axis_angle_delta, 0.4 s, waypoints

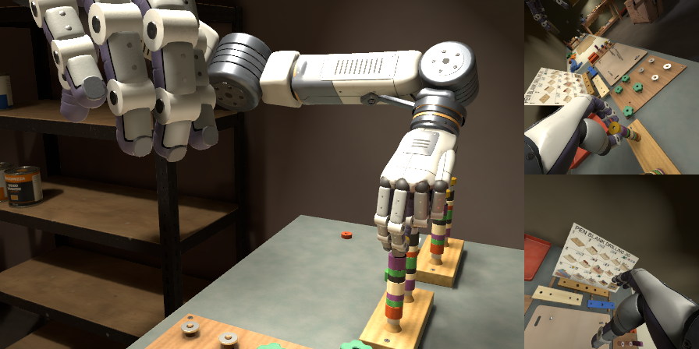R 635 53 355, 0 0 -100, 100 0 0, 96, tips 15 -12 123, 21 106 124, 4 106 125, -13 107 122, -28 104 102. L 568 458 151, 0 0 -100, -19 98 -1, 17, tips 17 -30 124, 24 -64 125, 6 -61 125, -10 -43 56, -22 -42 51. Camera 870 -72 387, -70 67 -25, 69 72 0

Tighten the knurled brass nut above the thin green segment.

right position: -0.2 0.0 0.1; rotation: 0.65 -0.75 -0.10 0.1
left position: -0.1 0.0 0.1; rotation: 0.22 0.23 -0.95 1.6; gripper: 0.2; thumb: -0.4 -1.2 -0.3; index: -0.1 0.7 -0.2; middle: 0.0 0.5 -0.2; ring: 0.0 0.0 0.0; little: 0.0 0.0 0.0
